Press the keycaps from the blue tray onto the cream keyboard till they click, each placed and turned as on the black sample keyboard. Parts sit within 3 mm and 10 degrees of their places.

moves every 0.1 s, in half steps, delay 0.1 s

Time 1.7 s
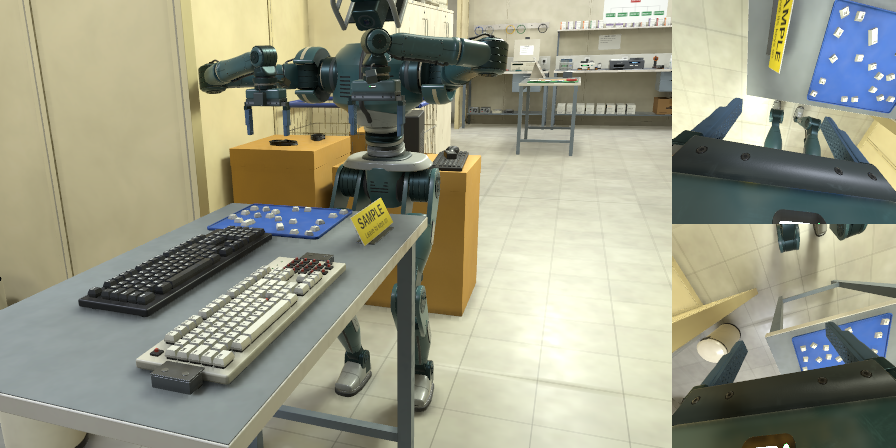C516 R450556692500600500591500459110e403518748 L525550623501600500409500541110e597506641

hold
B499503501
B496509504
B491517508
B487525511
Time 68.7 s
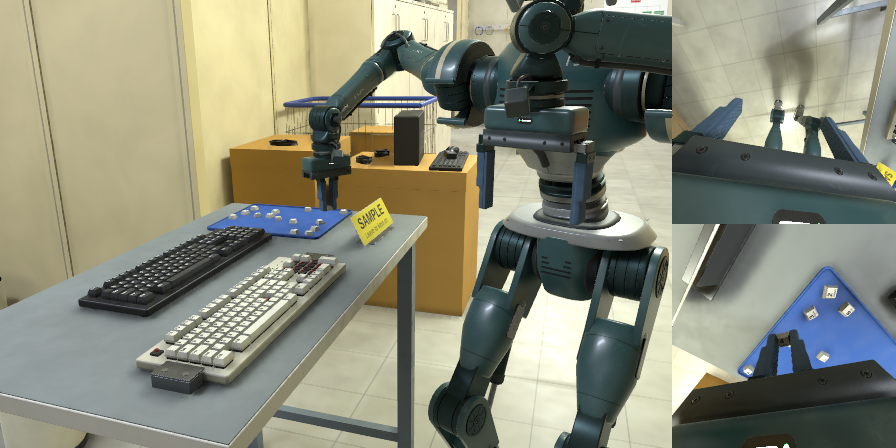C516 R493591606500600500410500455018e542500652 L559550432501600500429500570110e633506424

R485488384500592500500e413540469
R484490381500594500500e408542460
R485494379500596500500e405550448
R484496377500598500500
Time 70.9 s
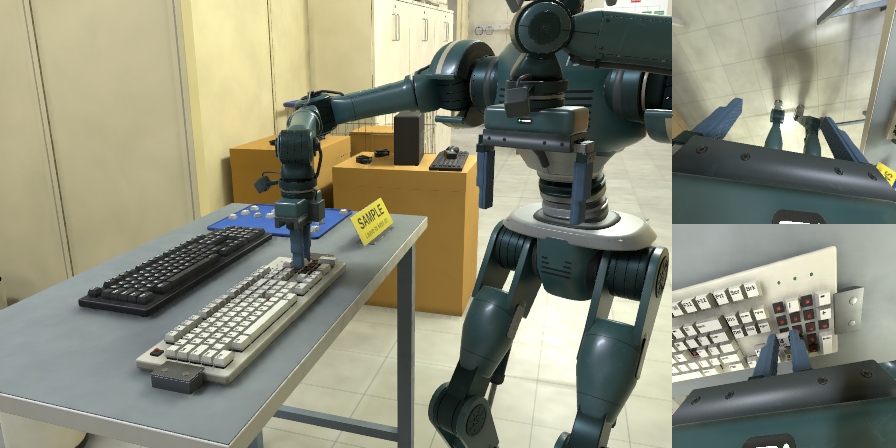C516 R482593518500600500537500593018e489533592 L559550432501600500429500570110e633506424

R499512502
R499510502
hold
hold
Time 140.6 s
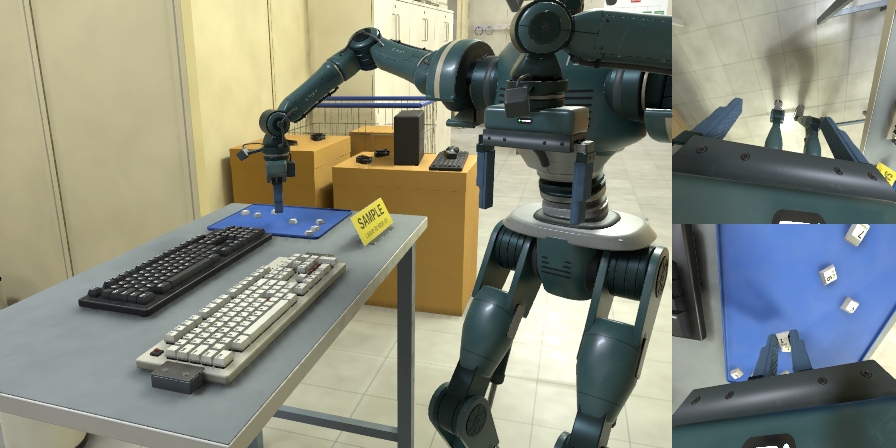C516 R464592612499600500497500600018e521499641 L559550432501600500429500570110e633506424

R530482368498516499500
R530486363498516499500
R530488363501516498500
R530492363501516498500
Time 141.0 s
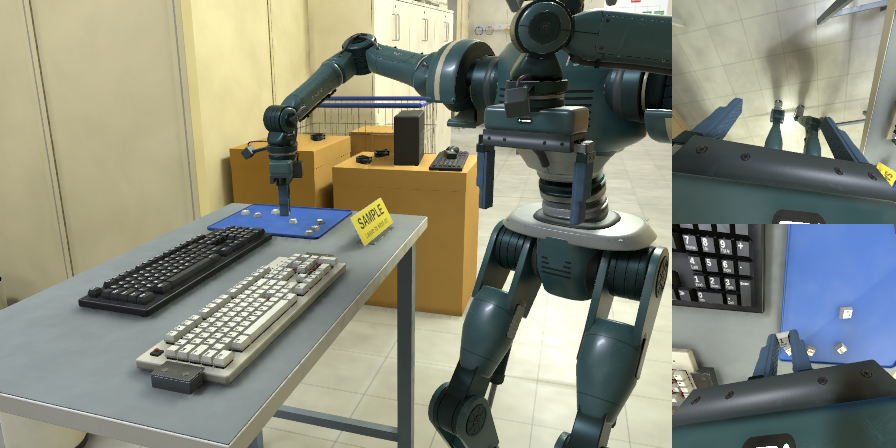C516 R470588585499600500509501600018e513507637 L559550432501600500429500570110e633506424

R530494363498516499500
R530498363498516499500
R532500364500516500500
R533506362500516500500e447598396
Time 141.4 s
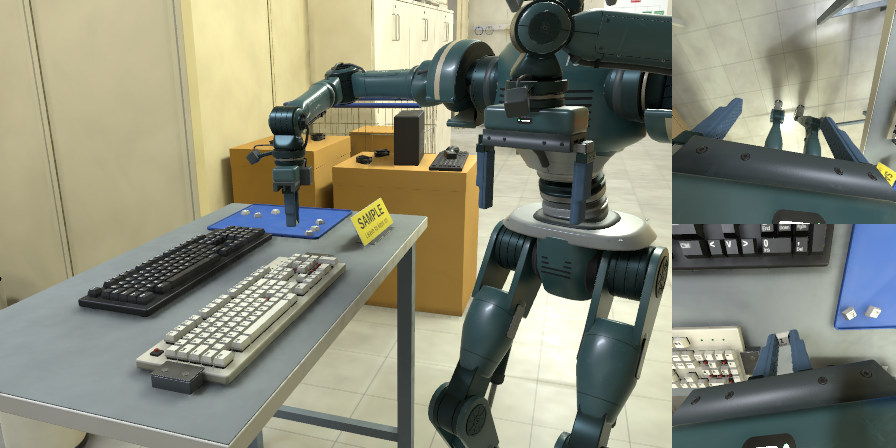C516 R476587560500600499519501598018e504522629 L559550432501600500429500570110e633506424

R530508363499516502500
R528512373499516502500
R527516388500514500500
R522520410500510500500
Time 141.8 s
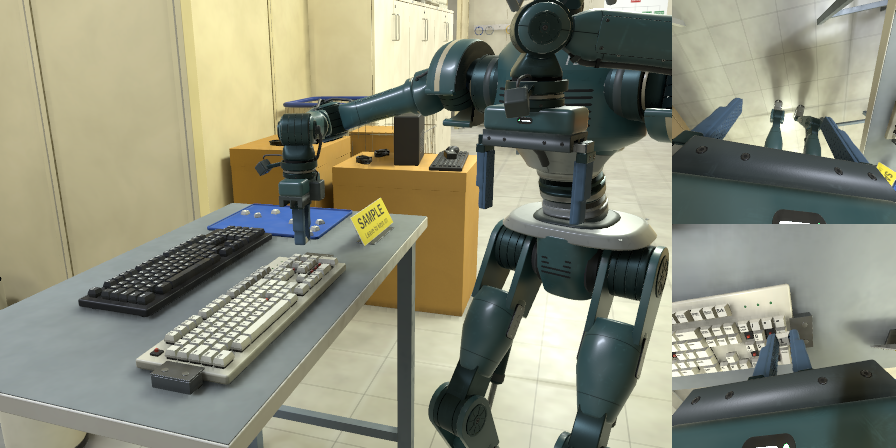C516 R483589529500600500531500595018e494543600 L559550431501600500429500570110e633505424

R517520433500508500500
R510516461
R504512480498502499500
hold
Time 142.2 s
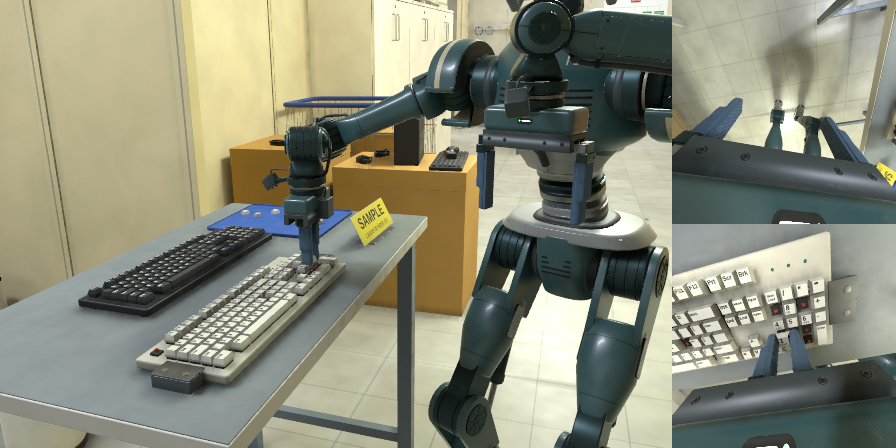C516 R486592517500600500536500593018e493547591 L559550431501600500429500570110e633505424

hold
hold
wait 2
R502506501500502500500
R503512503
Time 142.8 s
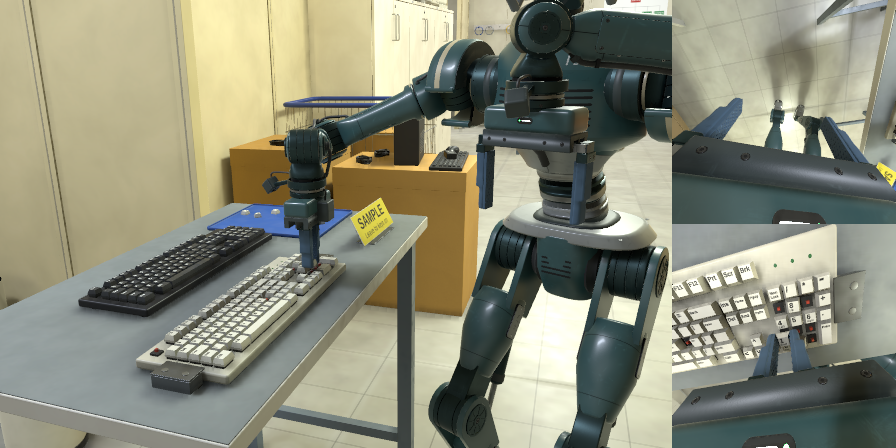C516 R486593516500600499536500593018e494548590 L559550432501600500429500570110e633505424

R503514503
R499510502
R500506500
hold
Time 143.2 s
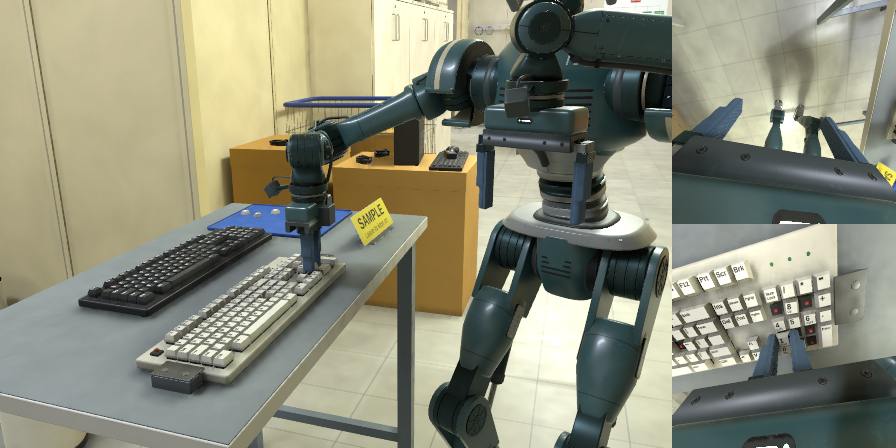C516 R486596517500600499537500593018e494549591 L559550432501600500429500570110e633505424

hold
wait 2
R500500500500500500510
R500500500500500500504
hold
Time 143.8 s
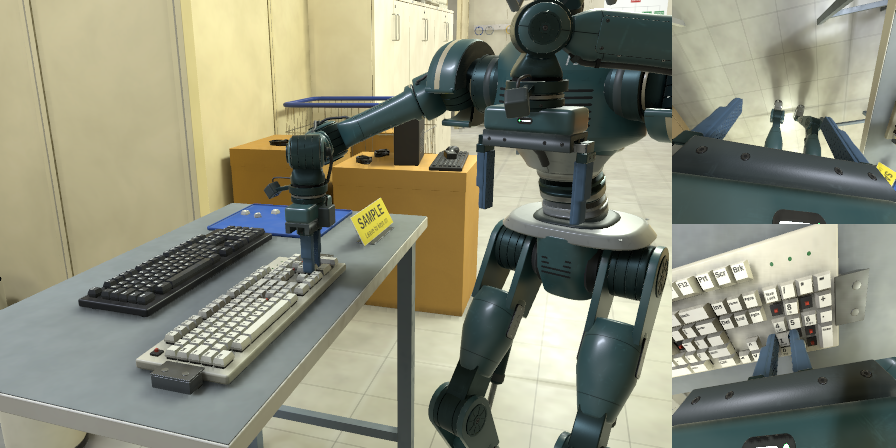C516 R486596517500600499537500593022e494549591 L559550432501600500429500570110e633505424

hold
hold
hold
R498490499
R498482499500500500479
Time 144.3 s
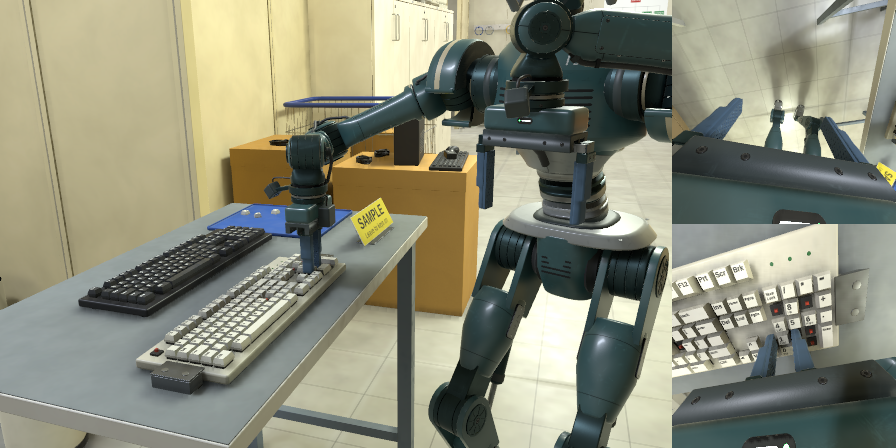C516 R486595517500600500537500593022e494549591 L559550432501600500429500570110e633505424

R498484499
hold
hold
hold
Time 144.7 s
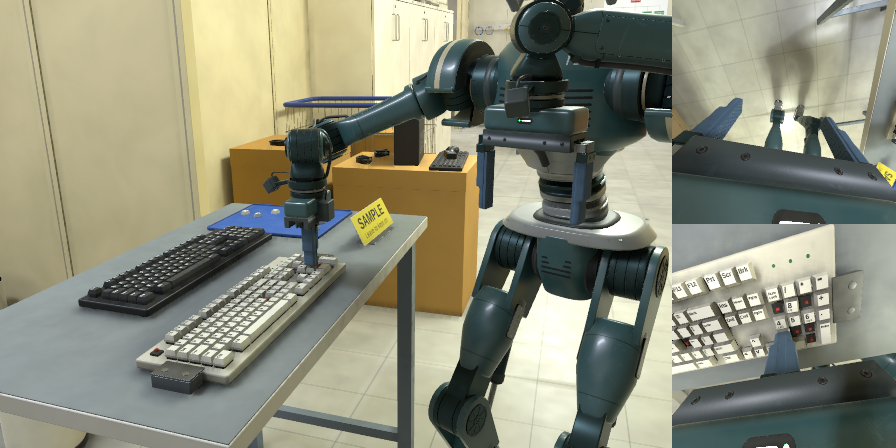C516 R486593516500600499537500593000e494548591 L559550432501600500429500570110e633505424

R500508500
R500518500
R502524501
R502528501
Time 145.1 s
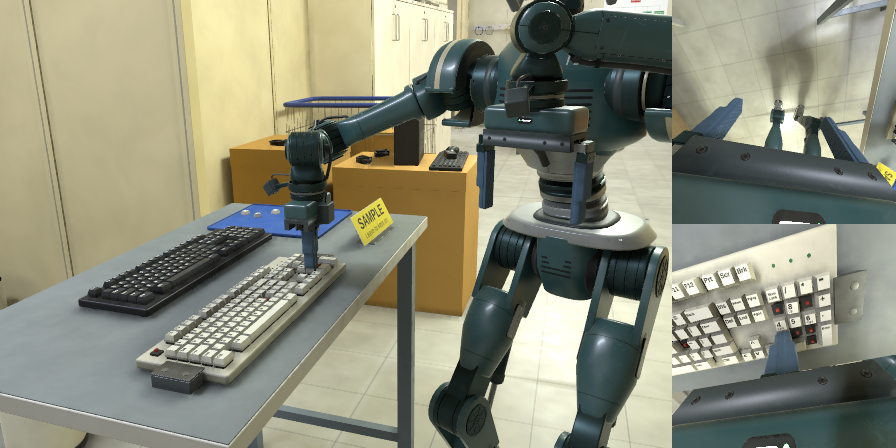C516 R486594516500600499537501593000e494548591 L559550432500600500429500570110e633505424

R502530501
hold
hold
R502502501
R500480504501500498523
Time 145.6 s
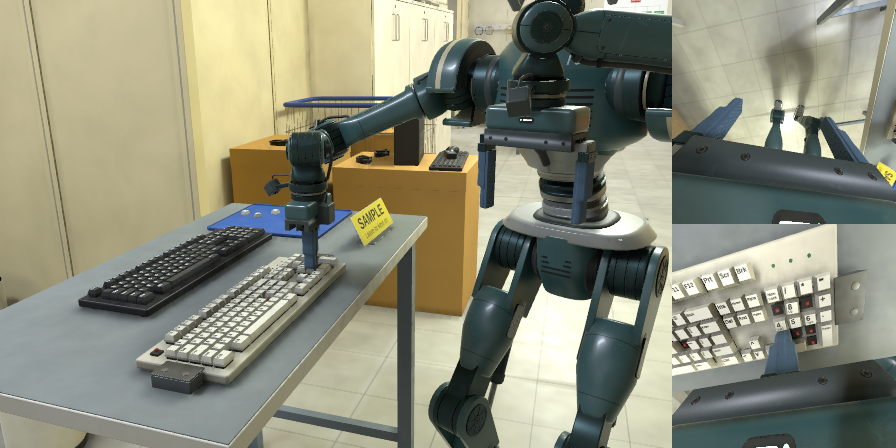C516 R486595516500600499537501593000e494548591 L560550432500600500429500570110e633506424

R499472523500494500500
R497476550499488502500
R495490580500480500500
R494498599501476498500
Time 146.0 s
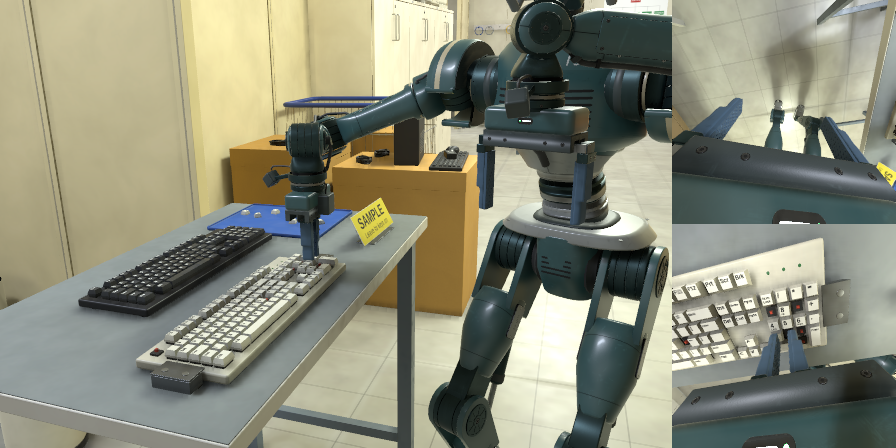C516 R486590524499600499532501595022e494544600 L559550432501600500429500570110e633505424

R494500614500472500500
R495502619500470500500
R492506624500468500500
R491508622500468500500
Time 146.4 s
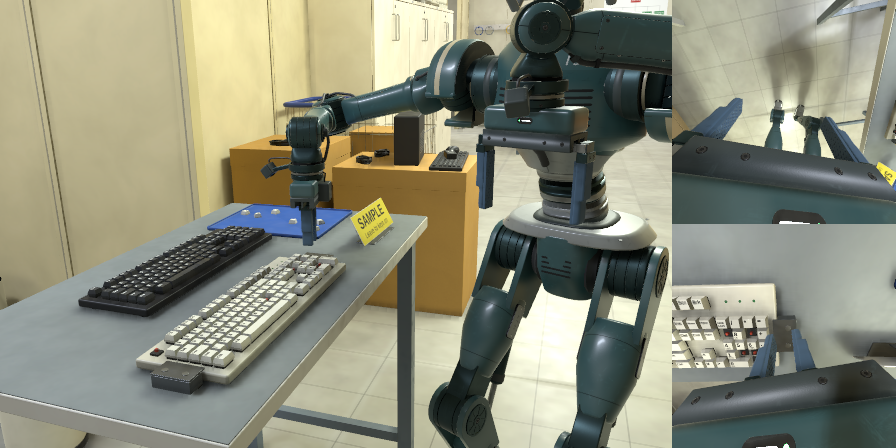C516 R484591544499600499514501599023e499534618 L559550432501600500429500570110e633505424

R493510623500470500500
R494510621501470498500
R494512616501472498500e554406542
R494514605500474500500
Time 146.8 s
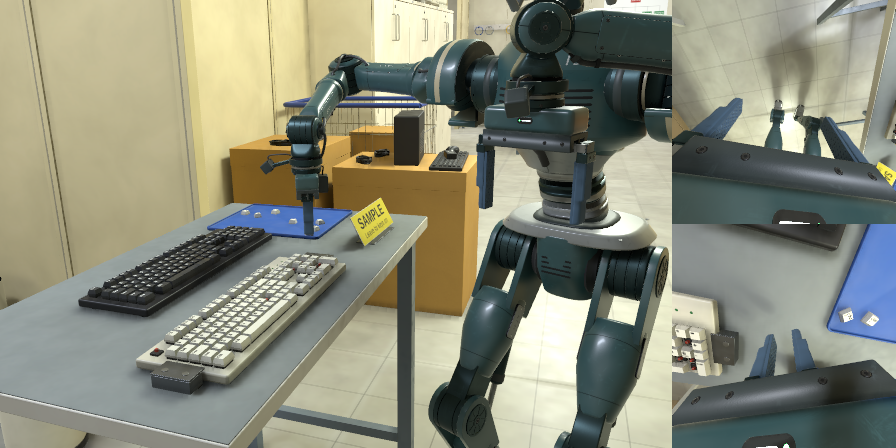C516 R483593570500600499491501600023e509511635 L559550432501600500429500570110e633505424

R495514582499480502500
R496512563502484501500
R497510538502490501500
R500508522500494500500
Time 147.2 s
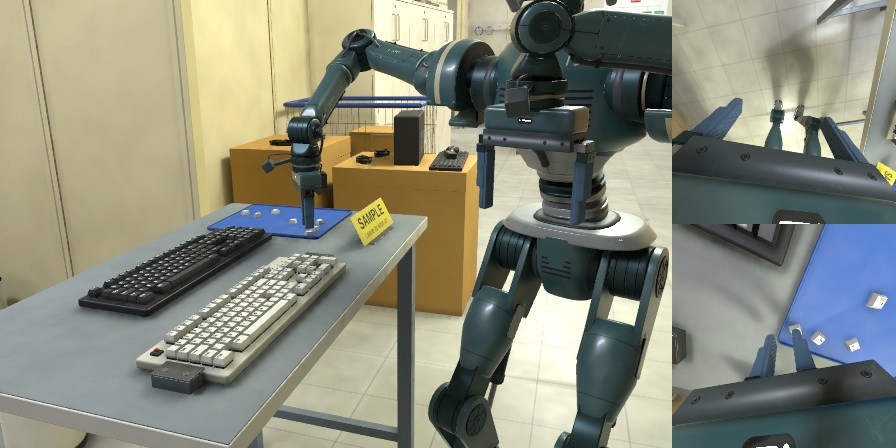C516 R482596589499600499475500597023e518498639 L559550432501600500428500570110e633506424

hold
R499502502
hold
hold
hold
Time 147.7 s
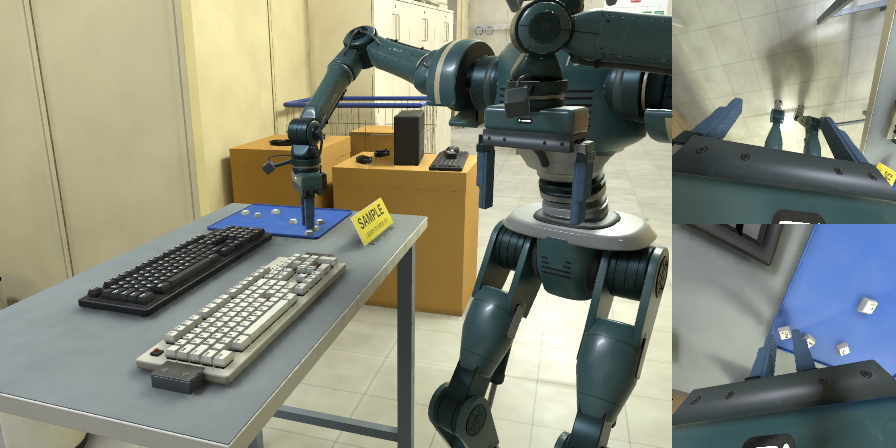C516 R482597590499600499473501596023e518498639 L559550432501600500429500570110e633506424

R500506500
R502512501500498500500
R502516501
R502516501
R500512500
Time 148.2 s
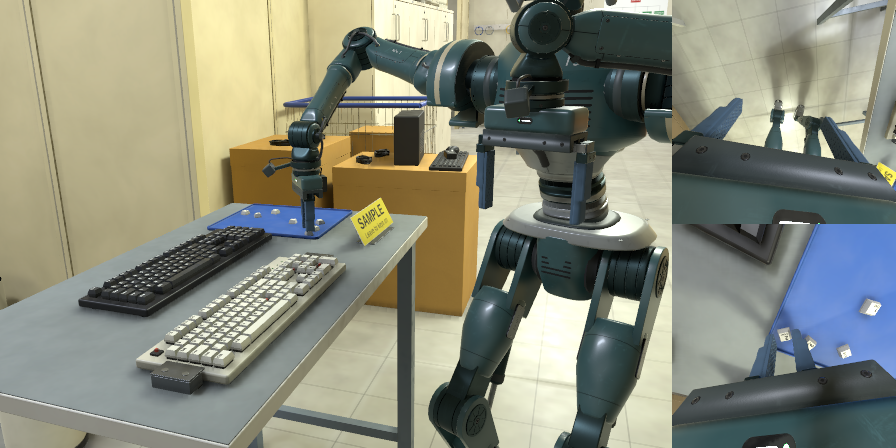C516 R482599590499600499472501596023e517499639 L559550432501600500429500570110e633506424

R498508504
R497502514
R495500522
R495500517
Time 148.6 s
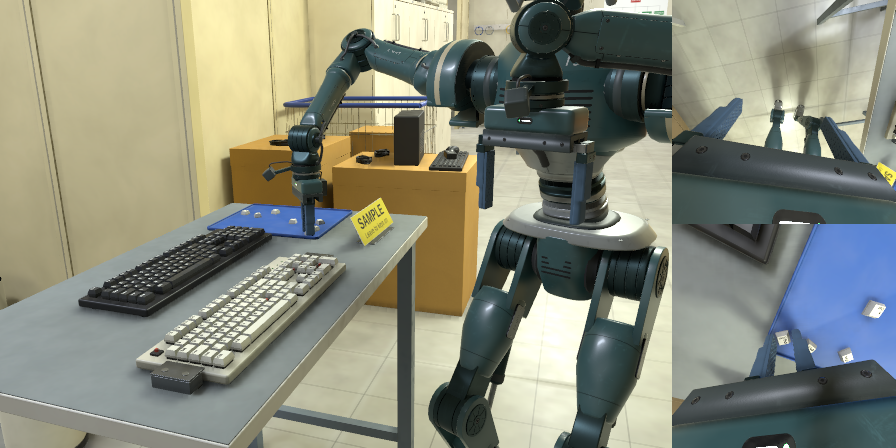C516 R481600591500600499473501596023e517499639 L559550431501600500429500570110e633506424

hold
R500506500
R500510500
hold
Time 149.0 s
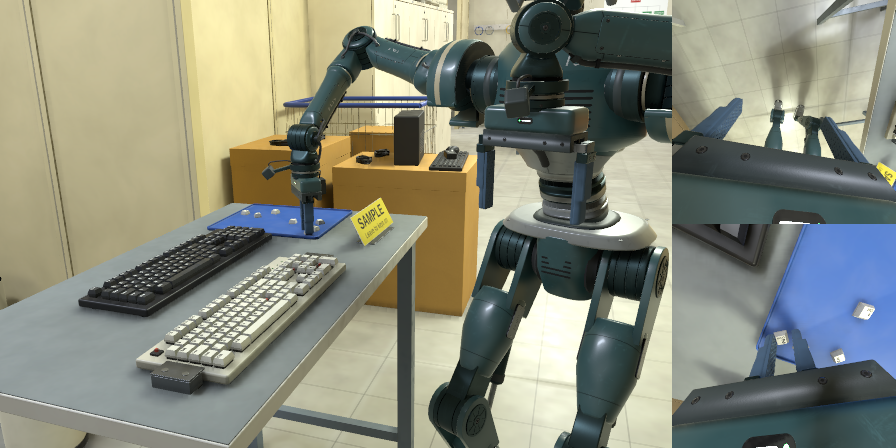C516 R481600594499600499473501596023e518498639 L559550431501600500429500570110e633506424

R499506497
hold
R501502498500500500490
hold
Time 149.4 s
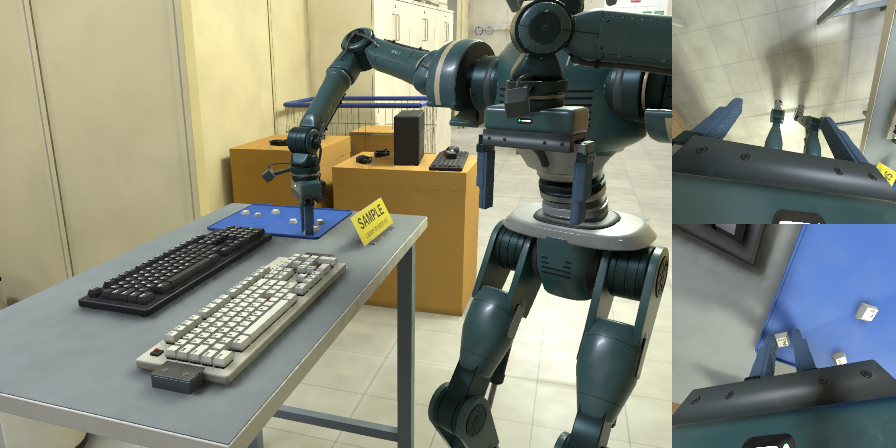C516 R481602594499600499473500596023e517499639 L559550432501600500429500570110e633506424

hold
hold
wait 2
R500484500
R499468497500498500500
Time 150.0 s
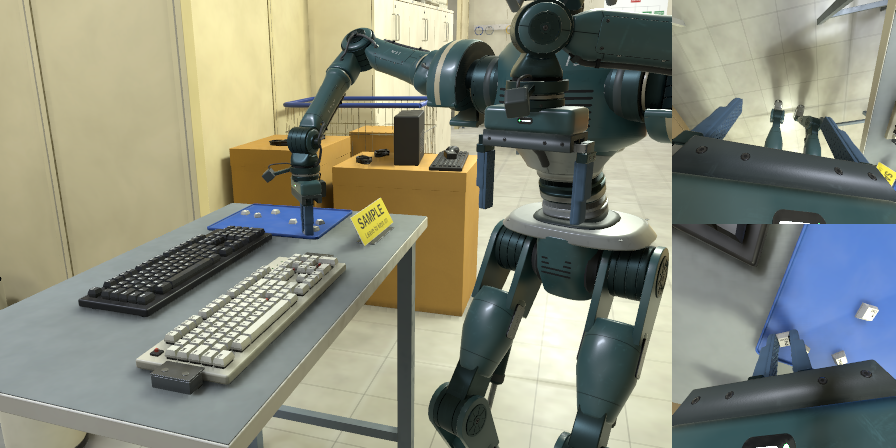C516 R481602593500600499473500596018e517498639 L559550432501600500429500570110e633506424

R500464485500482500500
R503472467500464500500
R505478446500444500500
R505480429500430500500
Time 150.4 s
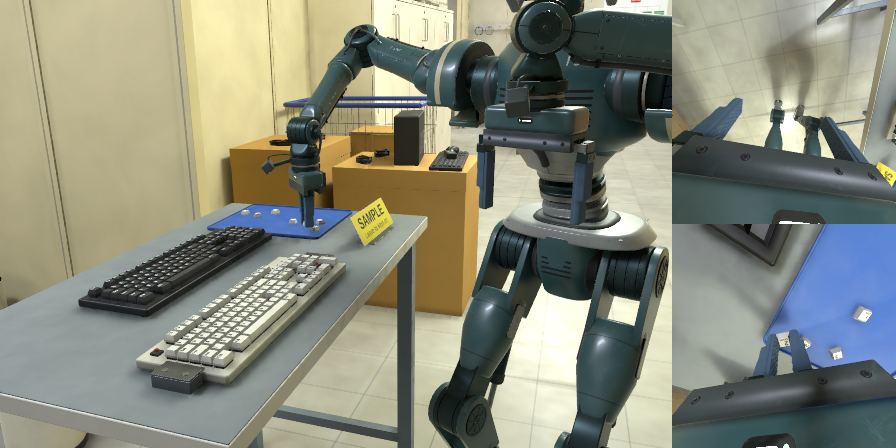C516 R481595589499600499456500590018e517498639 L559550432501600500429500570110e633506424

R508482417500420500500
R509484411500416500500
R507488408500412500500
R507490408500412500500
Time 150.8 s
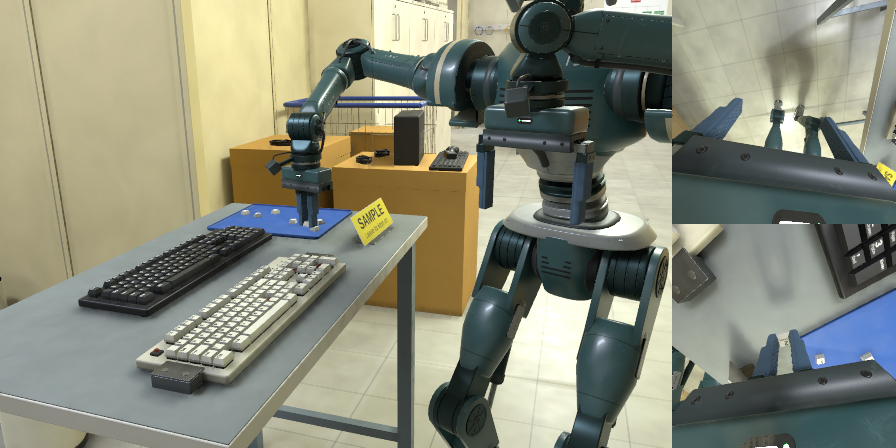C516 R483591571499600500413500550018e509511635 L559550432501600500429500570110e633506424

R507492408498412499500
R507494408498412499500
R509498409500412500500e459582431
R507500408500412500500e463574422
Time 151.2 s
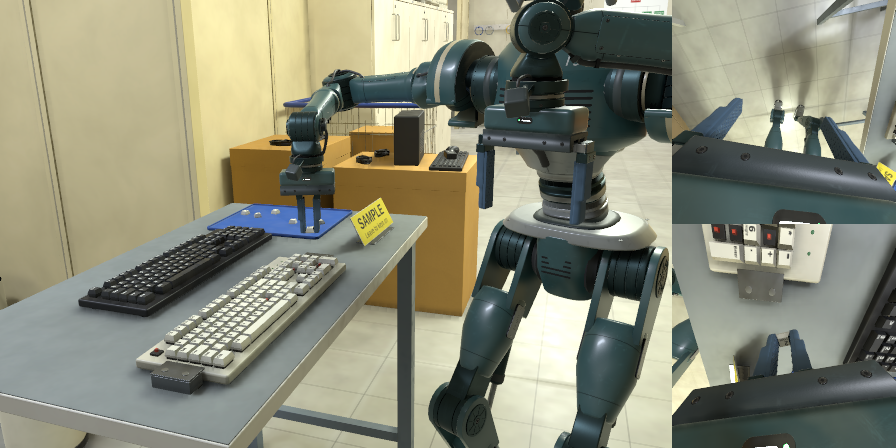C516 R484590555500600499400500496018e503525627 L559550432501600500429500570110e633506424

R507500408499412502500
R509504409499414502500
R509508415499418502500
R508510423500426500500
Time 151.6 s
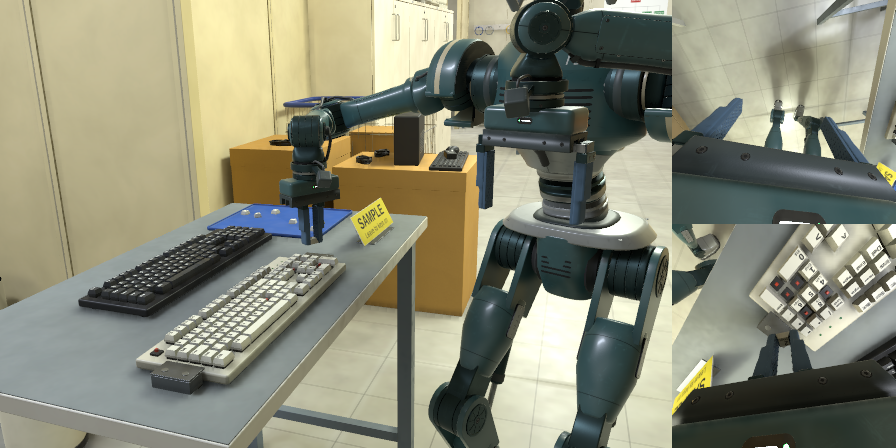C516 R486590536500600499422500438018e496540610 L559550432501600500429500570110e633505424

R505512440500442500500
R503512456500456500500
R502512475499470502500
R501508487498484499500
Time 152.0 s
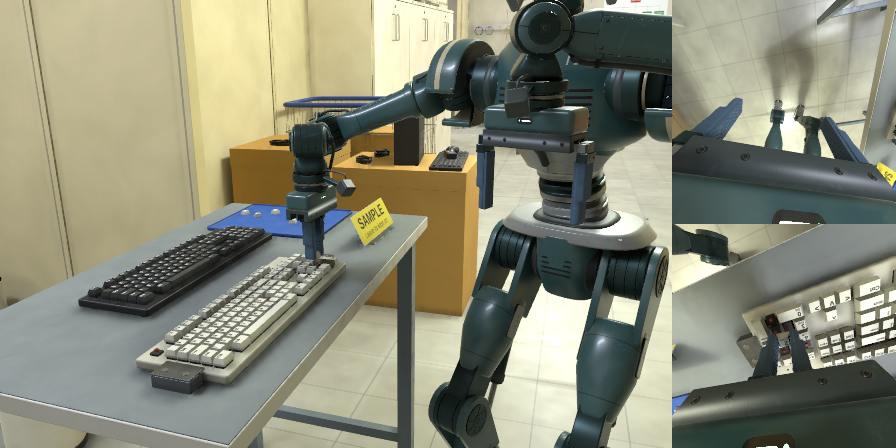C516 R487592522500600500459500409018e493546596 L559550431501600500429500570110e633505424

R502504494498494499500
hold
hold
hold
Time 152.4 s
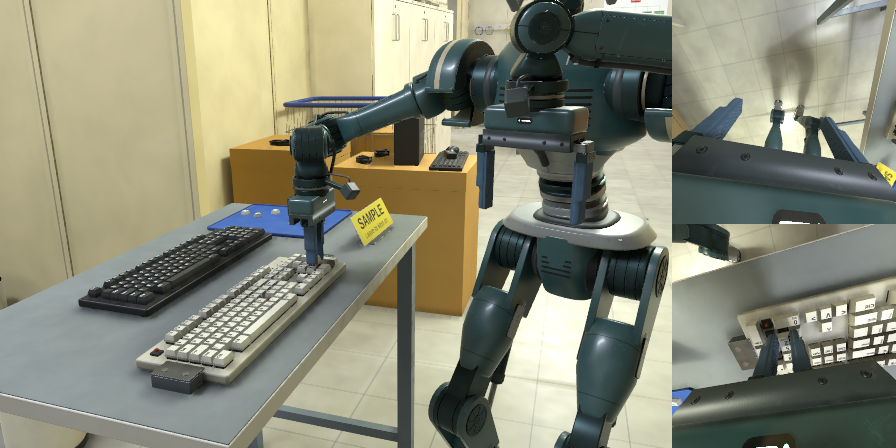C516 R488593520500600499463499407018e493546595 L559550432501600500429500570110e633505424

hold
R501504503
R503506503
R501508503
R500506500
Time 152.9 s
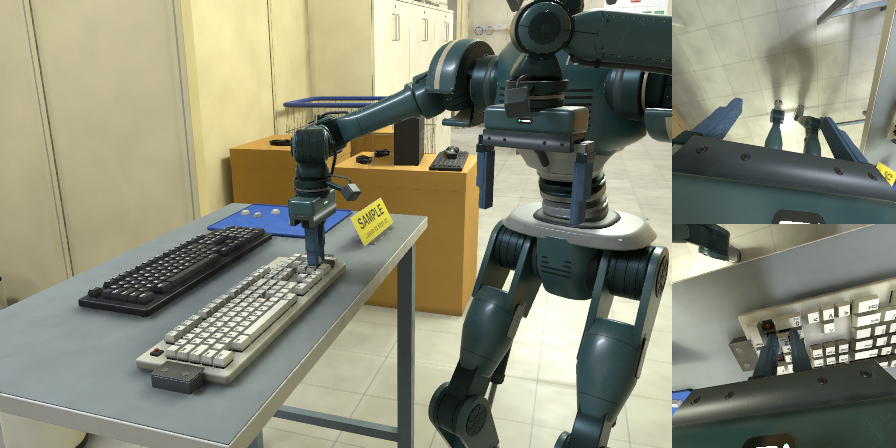C516 R488594521500600499463499407018e494546596 L559550432501600500429500570110e633505424

hold
R500500500500498500500
R500500500
hold
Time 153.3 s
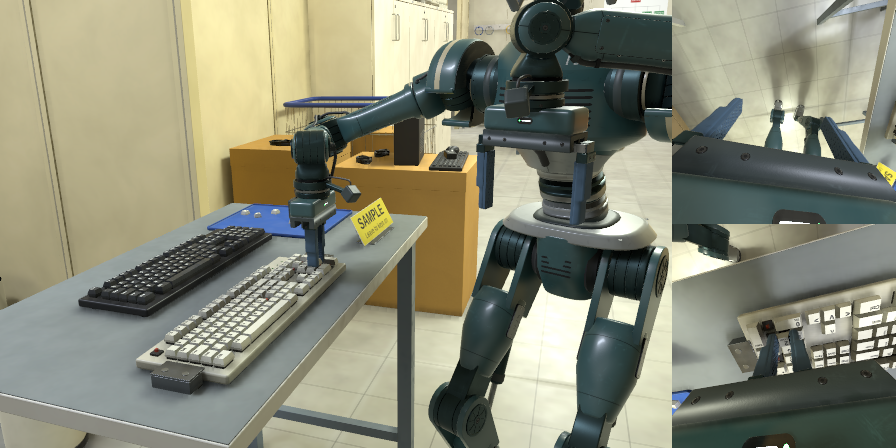C516 R488595521500600499464499407018e494546596 L559550432501600500429500570110e633505424

hold
R500500500500500500510
R500500500500500500504
hold
hold
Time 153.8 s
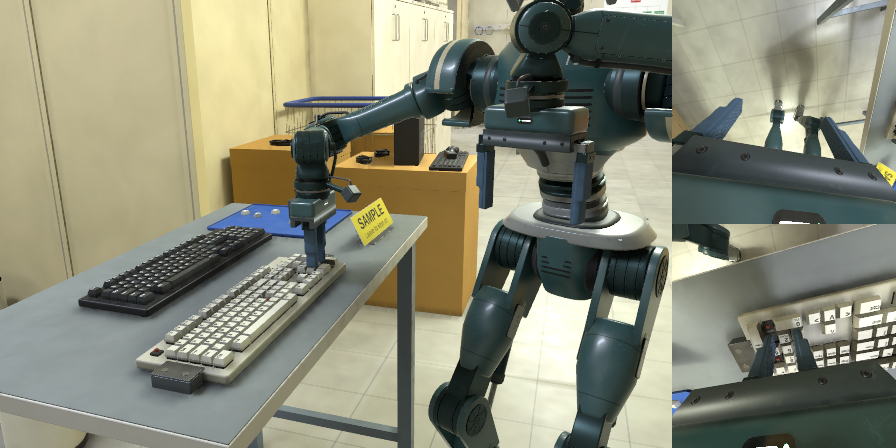C516 R488595521500600499464499407022e494546596 L559550432501600500429500570110e633505424

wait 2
R500494500
R498490499500500500479
R498492499
hold
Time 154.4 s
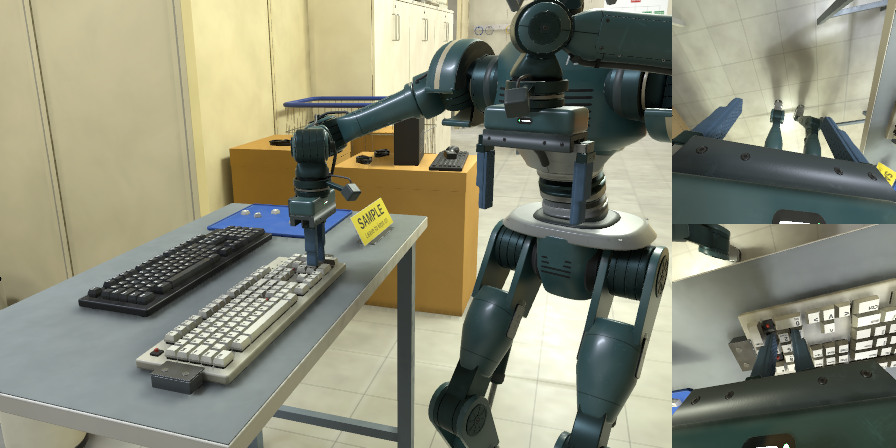C516 R488593521500600499464499407022e494546596 L559550432501600500429500570110e633505424

hold
hold
hold
hold
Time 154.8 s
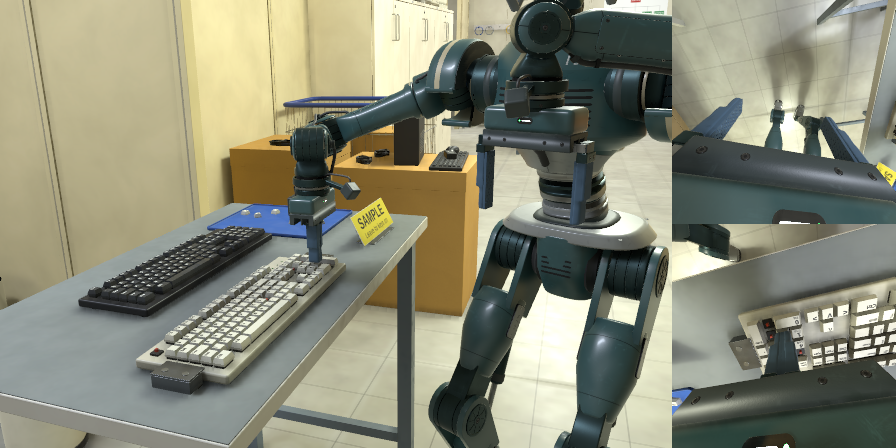C516 R488593521500600499464499407000e494546596 L559550432501600500429500570110e633505424

R500508500
R500518500
R500524500
R502528501
R502530501
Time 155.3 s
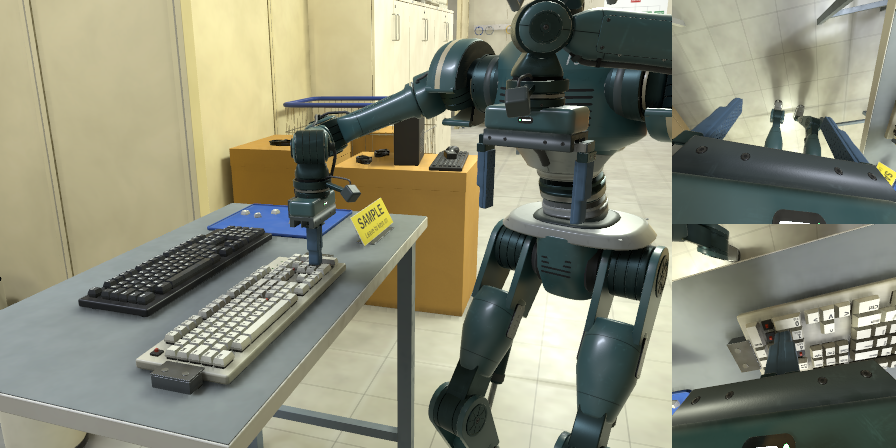C516 R488595521500600499464499407000e494546596 L560550432500600500429500570110e633505424

hold
hold
hold
R502502501
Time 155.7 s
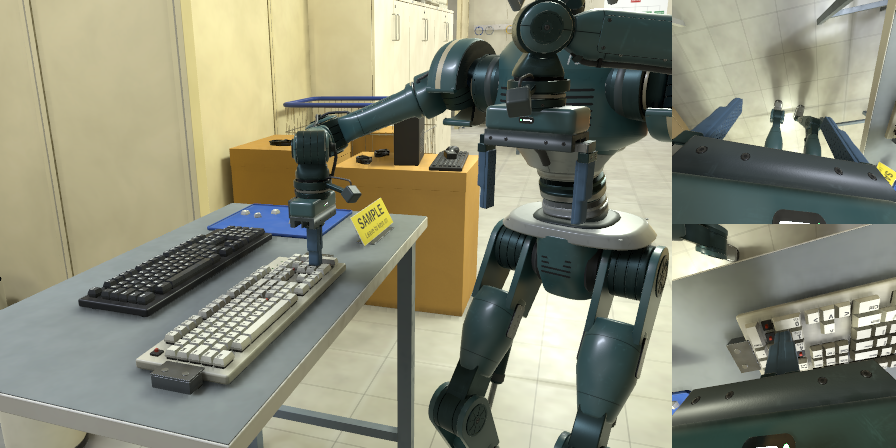C516 R488595521499600499464498407000e494546596 L560550432500600500429500570110e633505424

R500480504503500499523
R494470526501502498500
R487472553500504500500
R480486587500506500500
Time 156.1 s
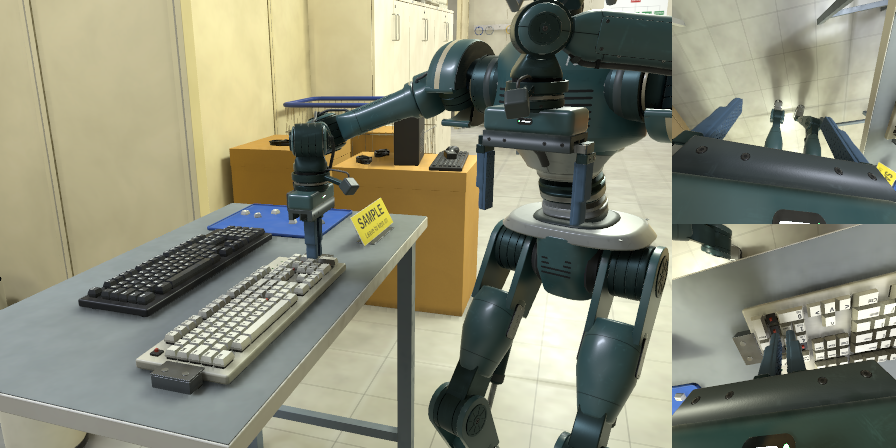C516 R487591524500600499463500407013e493545597 L559550431501600500428500570110e633506424

R473492608500506500500
R469494623500506500500
R468496632500506500500
R467498633500508500500
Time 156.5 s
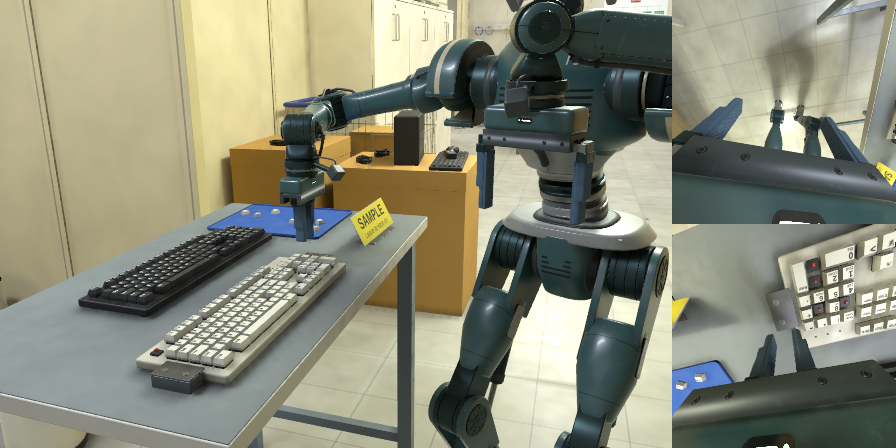C516 R481589547500600499459499409023e498533617 L559550432501600500429500570110e633505424

R467500633501508498500
R467502633501508498500
R466504635500508500500e558410548
R466506635500508500500
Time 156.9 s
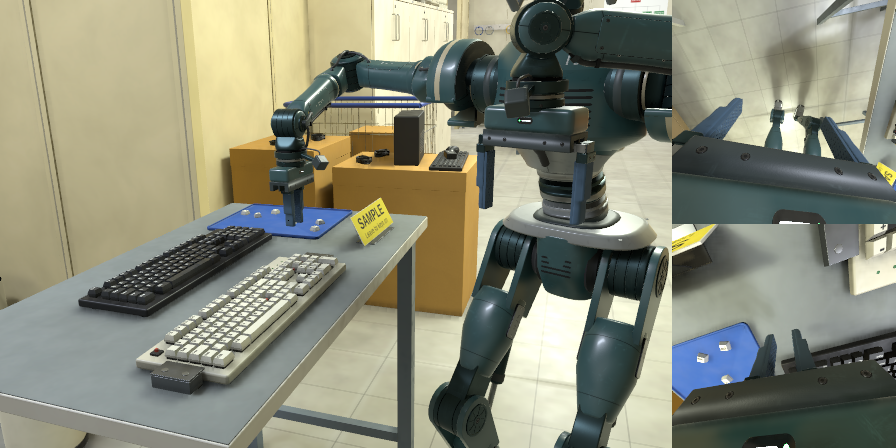C516 R473589578500600499454499411023e512507637 L559550432501600500429500570110e633506424

R466506635500508500500
R467508633502506501500
R467510633502506501500
R469512634502508501500
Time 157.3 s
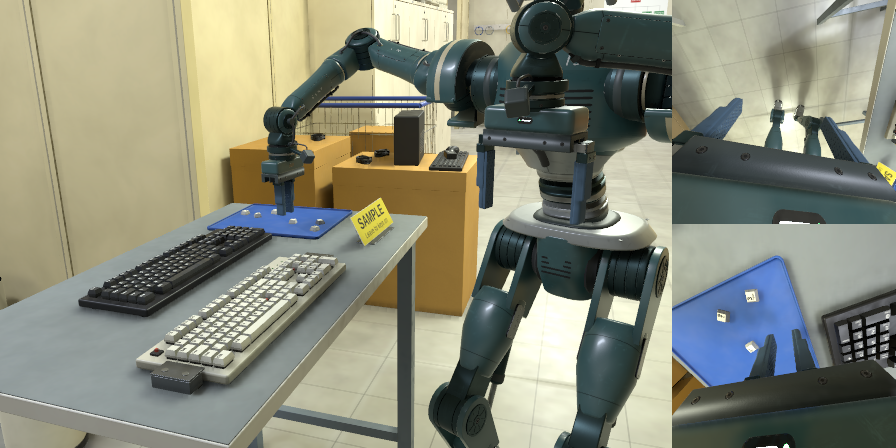C516 R466591606500600499449499414023e520497641 L559550431501600500429500570110e633506424

R468512632500508500500
R470514622500506500500
R472516610502506501500
R480516587
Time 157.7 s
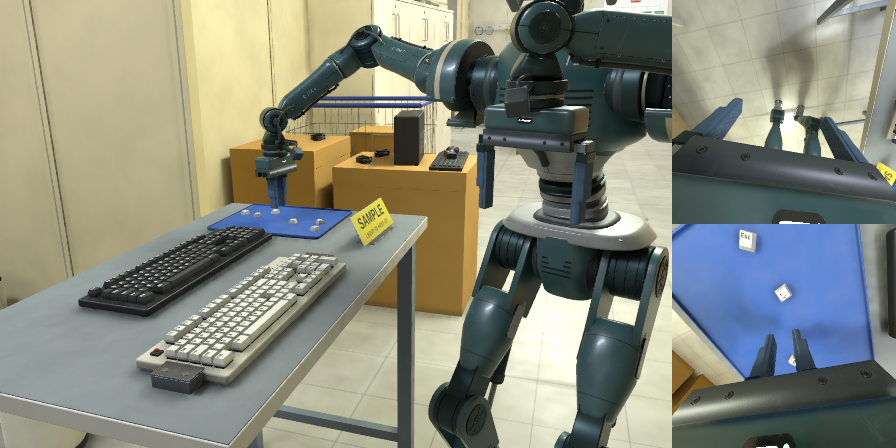C516 R460594630500600499445499417023e522497642 L559550432501600500429500570110e633506424

R484514565502502501500
R490510539500502500500
R495508522
R498504510
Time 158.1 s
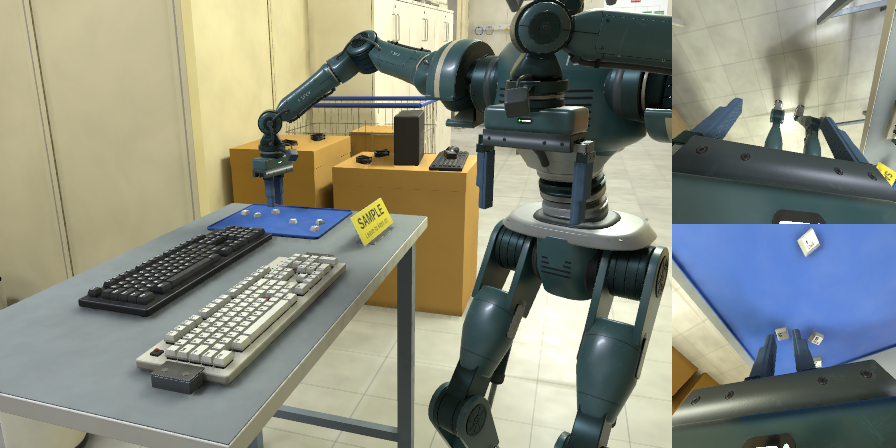C516 R457596642500600499443499418023e521501642 L559550432501600500429500570110e633506424

hold
hold
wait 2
R501510498
R501520498
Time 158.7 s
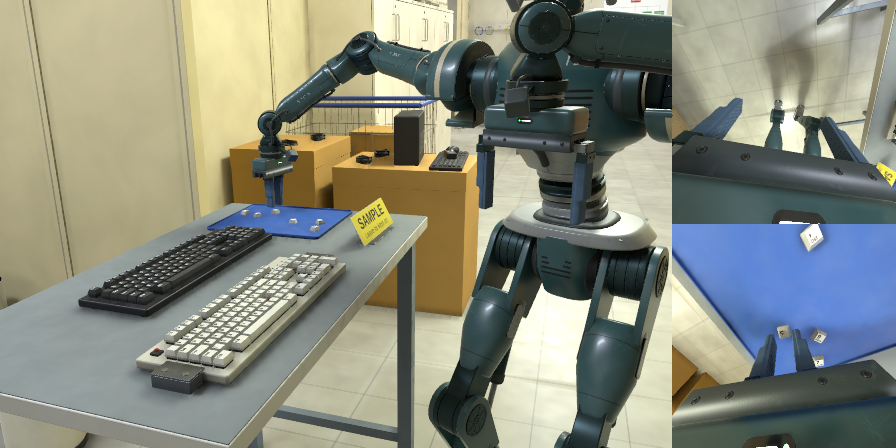C516 R457597643500600499443499418023e520501642 L559550432501600500429500570110e633506424

R501524498
R500520500
R500514500
R500508500
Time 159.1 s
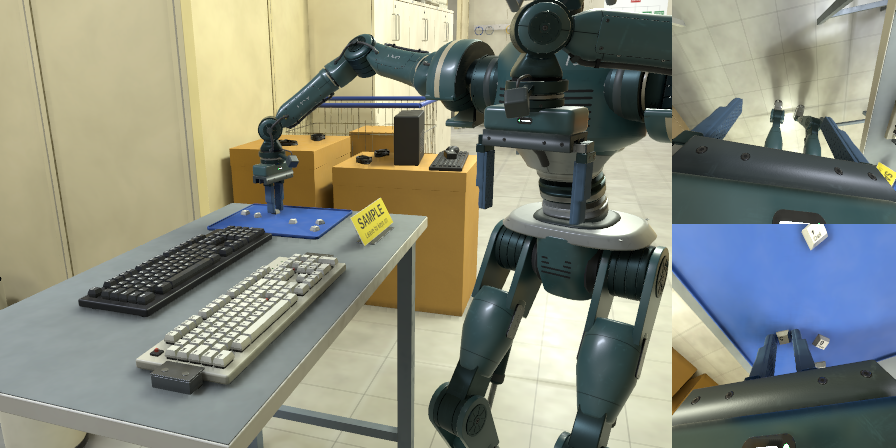C516 R457601642500600499443499418023e519503641 L559550432501600500429500570110e633506424

R500504500
hold
R500500500500500500491
hold
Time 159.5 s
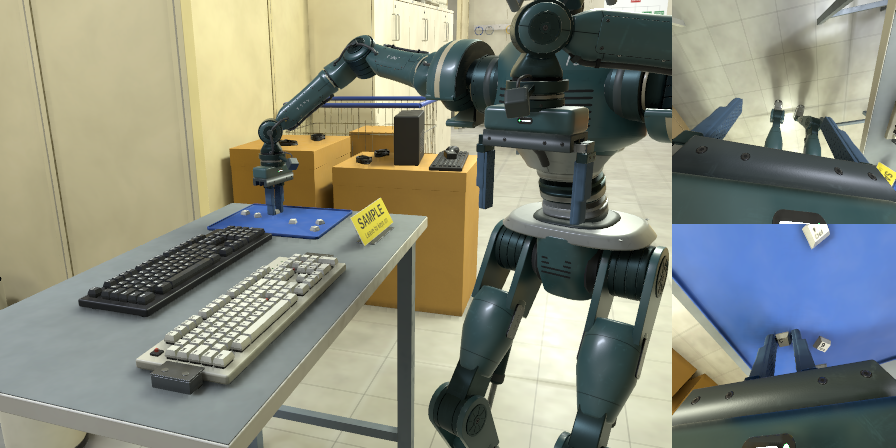C516 R457602642500600499443499418023e518503641 L559550432501600500429500570110e633506424

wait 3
R500500500500500500496
hold
hold
R500484500
R502466496500504500500e514488508
R501462477500516500500
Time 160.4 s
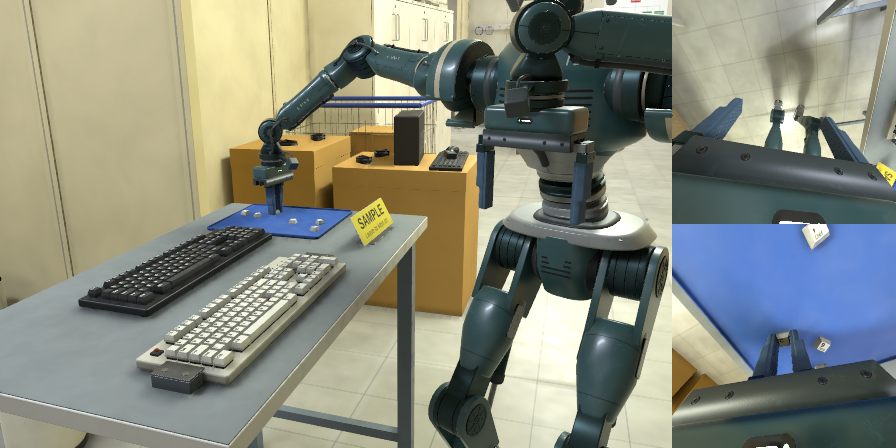C516 R457601642500600499443499418018e519503641 L559550432501600500429500570110e633506424

R502468447500530500500
R505472414500546500500
R507474388500560500500
R508476369500568500500
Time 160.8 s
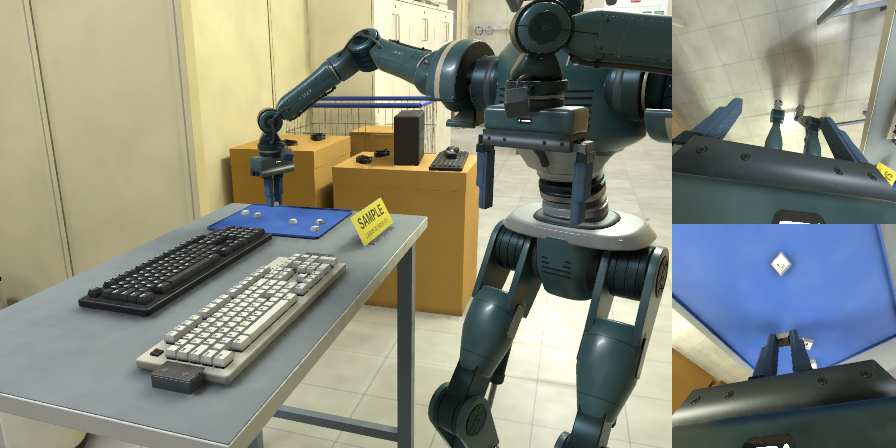C516 R458593632499600499428499431018e521499642 L559550432501600500429500570110e633506424

R509480361498574499500
R508482359498576499500
R508486359498576499500
R508488359498574499500
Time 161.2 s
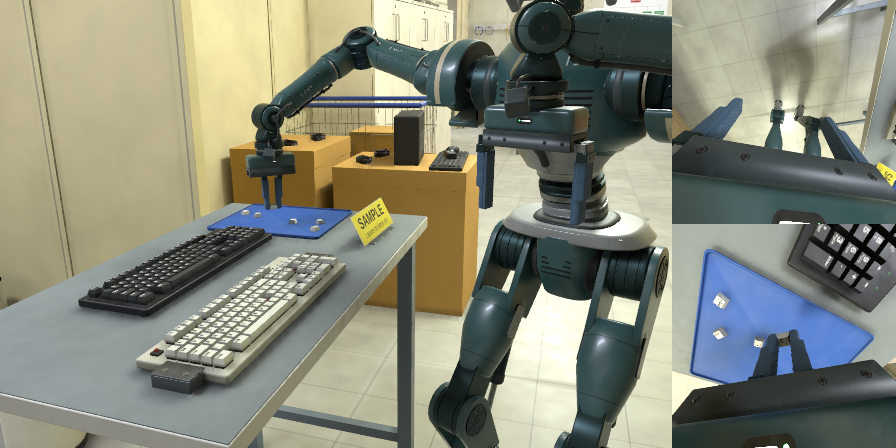C516 R460589604500600500403500475018e517499638 L559550432501600500429500570110e633506424

R509490357500576500500
R508492359500576500500
R508494354500576500500
R507496356500574500500e445622417
